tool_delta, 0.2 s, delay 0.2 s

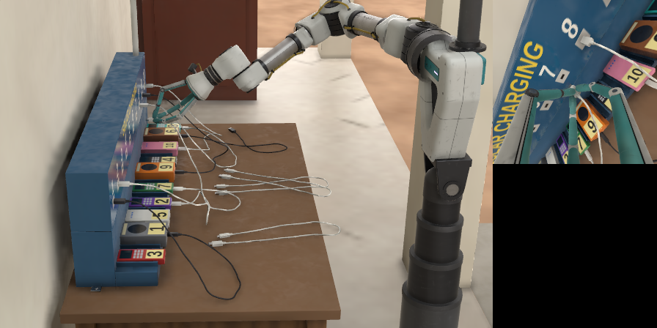R -268 857 2284, -80 61 -2, 60 80 2, 6, tips 0 -5 195, 12 2 197, -12 2 198. Base. Camera 1052, 0 40 91, 100 0 0

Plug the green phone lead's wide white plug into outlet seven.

R506481505500500500494t500503499i483495494m518496493
